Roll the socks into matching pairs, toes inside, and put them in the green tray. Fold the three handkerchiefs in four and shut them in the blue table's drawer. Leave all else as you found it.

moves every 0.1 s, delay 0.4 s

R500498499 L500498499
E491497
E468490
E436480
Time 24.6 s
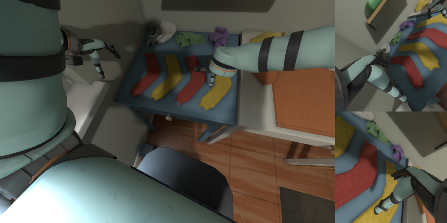C566 R545607337500600500540500592081t513490603i518589604m503590605e586526274 L444570327500600500460500408081t513510603i518411604m503411605e486482287 E524553

E403469
E378461
E364457
E364457
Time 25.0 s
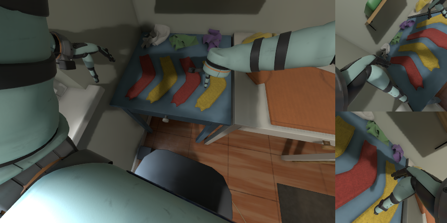C565 R532607341500600500529500596081t513490603i518589604m503590605e581526283 L434570319500600500471500404081t513510603i518411604m503411605e480483284 E517551

E378461
E405469
L501499499 E440481
hold
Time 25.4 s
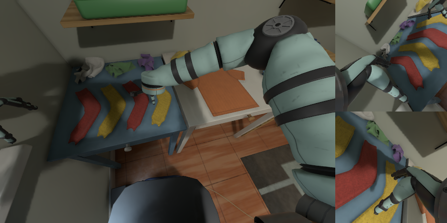C557 R480609340500600500483500599081t513490603i518589604m503590605e549528309 L401572276500600500517500401081t513510603i518411604m503411605e459485265 E490542

hold
hold
hold
hold
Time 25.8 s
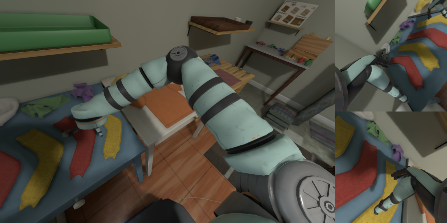C547 R440611321500600500447500585081t513490603i518589604m503590605e515531319 L392575232500600500553500415081t513510603i518411604m503411605e449487244 E467535

hold
E501499
E513498
E539495
E573492
E604488
E625486
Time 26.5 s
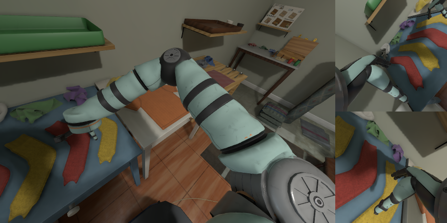C546 R438612319500600500445500583081t513490603i518589604m503590605e513531319 L391575230500600500555500417081t513510603i518411604m503411605e448488243 E466534

E630486
E621487
E597489
E562493
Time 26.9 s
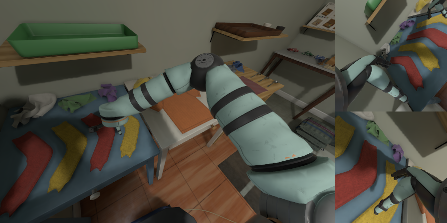C547 R470612335500600500474500597081t513490603i518589604m503590605e542531311 L398575264500600500526500403081t513510603i518411604m503411605e456488259 E484532

hold
hold
hold
hold
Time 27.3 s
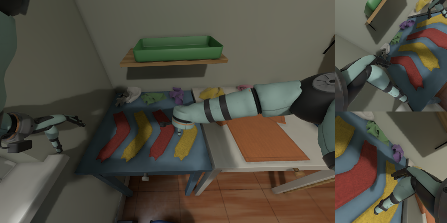C544 R520613338500600500518500598081t513490603i518589604m503590605e574532285 L424576305500600500482500402081t513510603i518411604m503411605e474489275 E511529

hold
hold
R497497498500498500500m500499500
R493496496500496500500t500502501i500498501m500498500
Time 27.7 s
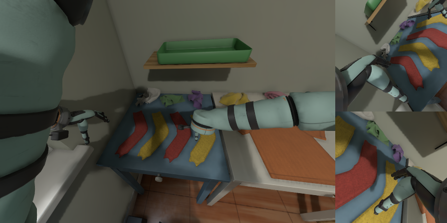C543 R531613335500600500529500596081t513490603i518589604m503590605e580533277 L433577313500600500471500404081t513510603i518411604m503411605e479490278 E517529

R488494494500492500500t500506501i500496501
R482492493500489500500t500502501i500498501m500498500
R478490491500486500500t500505501i500497501
R475490490500484500500t500512503i500492502m500495501
R472490490500483501500t500503500i500497500m500496500
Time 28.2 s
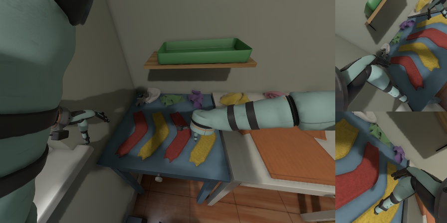C543 R529613334500600500524500597081t513490604i518588605m503588605e579532277 L433577313500600500471500404081t513510603i518411604m503411605e479490278 E517529

R470490490500483501500t500505501i500496501m500497500
R471492490500483500500t500495499i500503499
R471494489500483500500t500500499i500498499m500496500
R472496490500484501500i500499499
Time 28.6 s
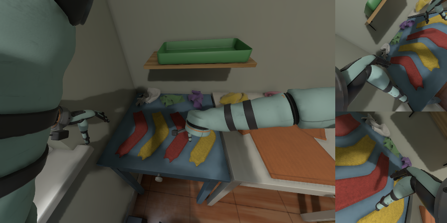C543 R517609330500600500498500600070t513500606i518580607m503584606e577530277 L433577313500600500471500404081t513510603i518411604m503411605e479490278 E517529

R472498491500485501500t500501499i500498499m500495500
R470500491500484500500t500502499i500497500m500496500
R467502490500483500500t500503500i500495500m500495500
R465503489500483501500t500504500i500495500m500496500
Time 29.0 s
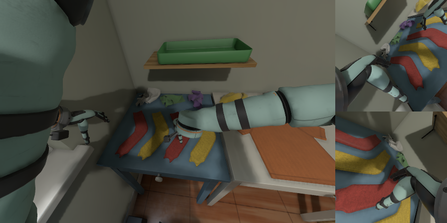C543 R504607326500600500473500596069t513499605i518580606m503581605e572530278 L433577313500600500471500404081t513510603i518411604m503411605e479490278 E517529

R464503489500482501500t500505500i500497500m500498499
R465504490500483501500t500516499i500491500m500495499
R467504490500484501500t500503500i500496500m500496500
R471504491500486500500t500503500m500498500
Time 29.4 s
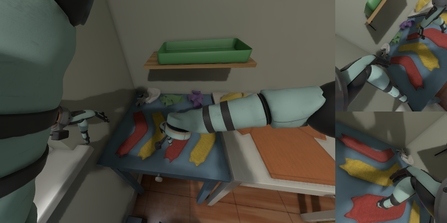C543 R489608322500600500450500586062t513502605i518576605m503576605e565532280 L433577313500600500471500404081t513510603i518411604m503411605e480490278 E517529

R475503492501488500500i500500499m500498501
R482502494501492501500i500499500
R489501496500495501500i500499500
R496499498m500499500
